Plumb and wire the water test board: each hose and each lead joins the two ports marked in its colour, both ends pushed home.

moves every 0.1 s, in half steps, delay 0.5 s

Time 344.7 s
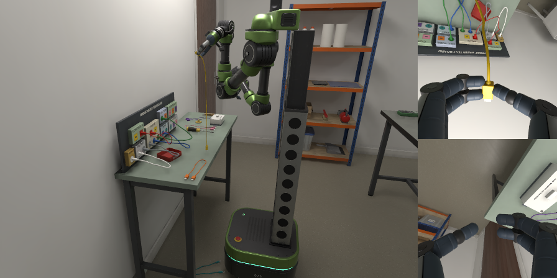C521 R567620769498596529404507472026t500478630i512521631m488521631e589616687 L487528626431570482498473404010t500515629i512488630m488488630e529579647

hold
hold
hold
hold
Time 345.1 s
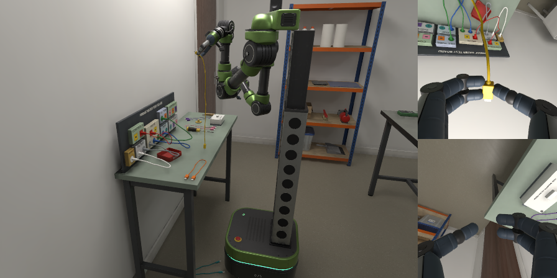C521 R567620769498596529404507472026t500478630i512521631m488521631e589616687 L487528626431570482498473404010t500515629i512488630m488488630e529579647

hold
hold
hold
hold
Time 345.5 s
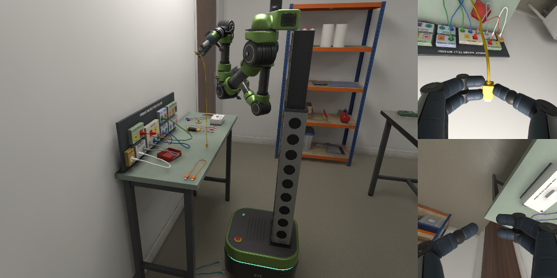C521 R567620769498596529404507472026t500478630i512521631m488521631e589616687 L487528626431570482498473404010t500515629i512488630m488488630e529579647

hold
hold
hold
hold
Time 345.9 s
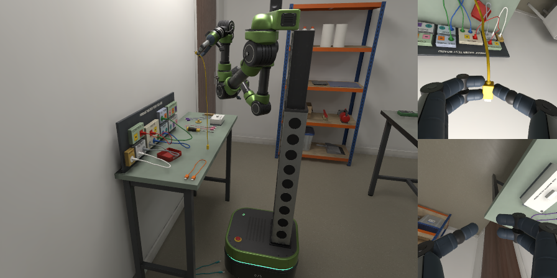C521 R567620769498596529404507472026t500478630i512521631m488521631e589616687 L487528626431570482498473404010t500515629i512488630m488488630e529579647

hold
hold
hold
hold
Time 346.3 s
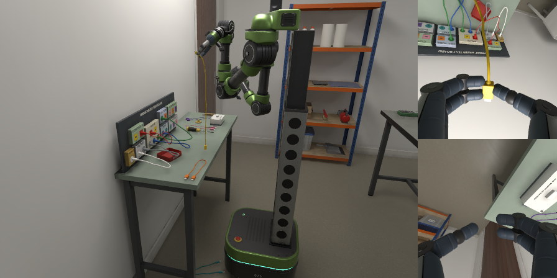C521 R567620769498596529404507472026t500478630i512521631m488521631e589616687 L487528626431570482498473404010t500515629i512488630m488488630e529579647

hold
hold
hold
hold
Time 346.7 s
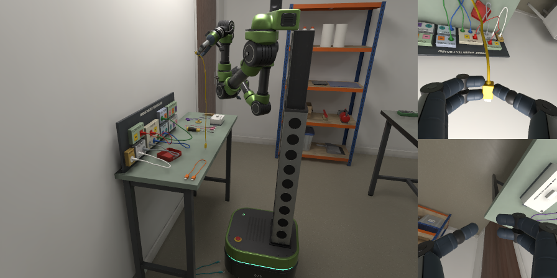C521 R567620769498596529404507472026t500478630i512521631m488521631e589616687 L487528626431570482498473404010t500515629i512488630m488488630e529579647

hold
hold
hold
hold
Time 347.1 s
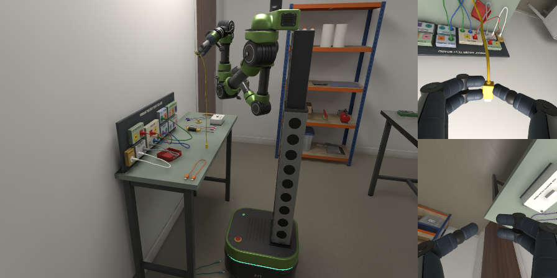C521 R567620769498596529404507472026t500478630i512521631m488521631e589616687 L487528626431570482498473404010t500515629i512488630m488488630e529579647

L500516508493500498500
L500534521485502498500i500510494
L497560532476504497500
L494578535472508496500
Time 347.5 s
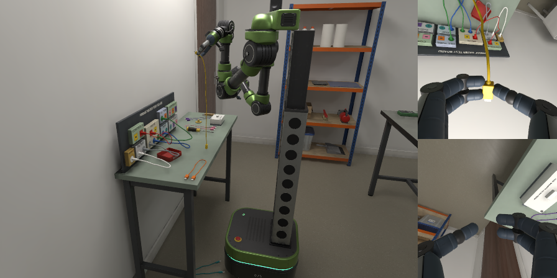C521 R567620769498596529404507472026t500478630i512521631m488521631e589616687 L487528626431570482498473404010t500515629i512488630m488488630e529579647

L490602530469510495500t500492496i500509494m500508495
L485618521469512493500t500494497i500508495m500506496
L480630508470512492500
L475632499474512489500t500493497m500507496
L467632493481516487500t500491495i500509494m500508495
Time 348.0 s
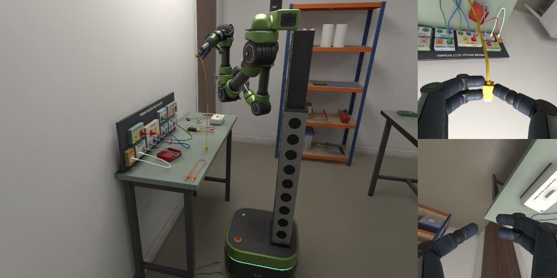C521 R567620769498596529404507472026t500478630i512521631m488521631e589616687 L486533629432569478497466406010t500515629i512488630m488488630e532584644

L462628493490518482500t500490495i500510494m500509495
L455626490504522478500
L451624490517526472500
L448622486528526467500
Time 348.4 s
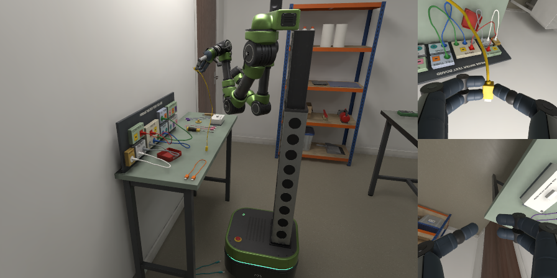C521 R567620769498596529404507472026t500478630i512521631m488521631e589616687 L483555634433566468489448416010t500516629i512488630m488488630e541602624

L446618487535522464500
L440616487539514461500
L433614487540508459500
L427610486537500457500
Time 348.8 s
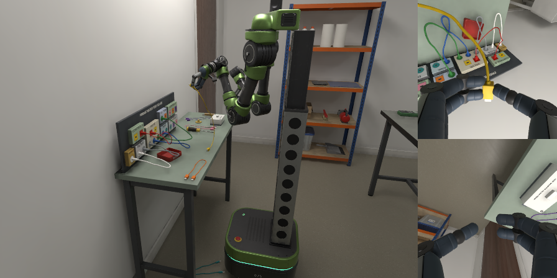C521 R567620769498596529404507472026t500478630i512521631m488521631e589616687 L476578633437572472474446420010t500515629i512488630m488488630e544610609

L421606488535494458500
L414602492526486463500
L408598498519482465500
L406594507510480470500
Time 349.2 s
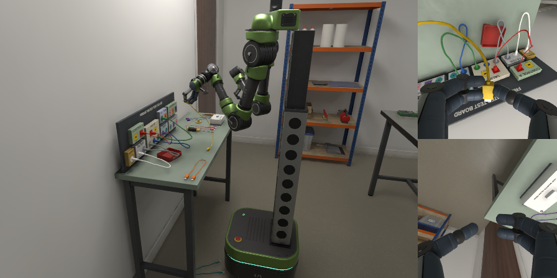C521 R567620769498596529404507472026t500478630i512521631m488521631e589616687 L467596632450586492456466417010t500515629i512488630m488488630e544612601

L406588514505482474500
L413574518500484479500
L422560517498488486500
L438540515498494492500
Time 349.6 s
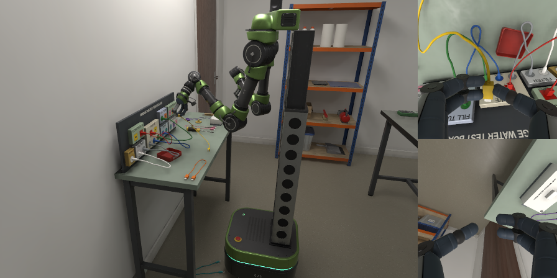C521 R567620769498596529404507472026t500478630i512521631m488521631e589616687 L453618631475596510455498411010t500515629i512488630m488488630e533610599

L452526512
L471512507
Lt500492497i500509495m500507496
Lt500494498i500507496m500506497
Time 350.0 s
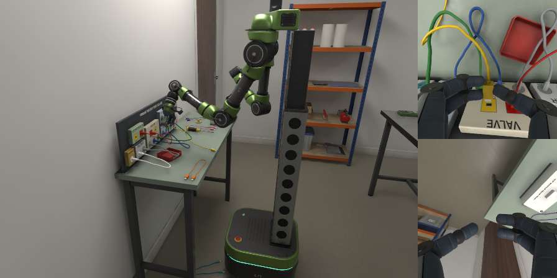C521 R567620769498596529404507472026t500478630i512521631m488521631e589616687 L437634633490599511465507407010t500515629i512488630m488488630e519603603

hold
hold
L498500501t500493497
L497500503499498502500
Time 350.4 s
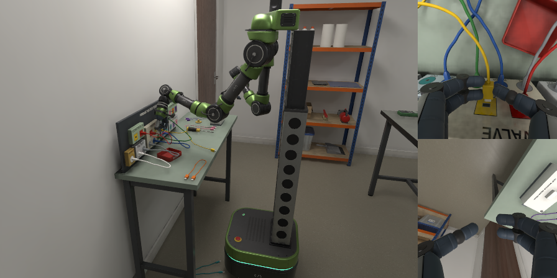C521 R567620769498596529404507472026t500478630i512521631m488521631e589616687 L430638635492599510467507406010t500515629i512488630m488488630e514599605

L495500504
L495498504
L494498502
L492498502
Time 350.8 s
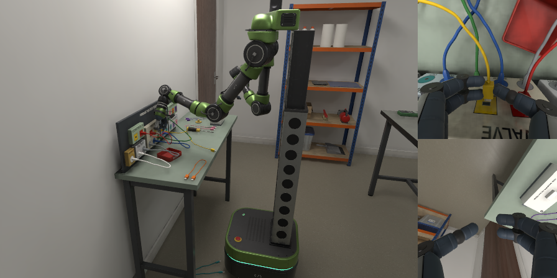C521 R567620769498596529404507472026t500478630i512521631m488521631e589616687 L429639636492599510467507406011t500516629i512488630m488488630e514599606

L490498501
L490498501
L488498502500500500500t500492496m500506496
L486498502t500491495i500509495m500507496
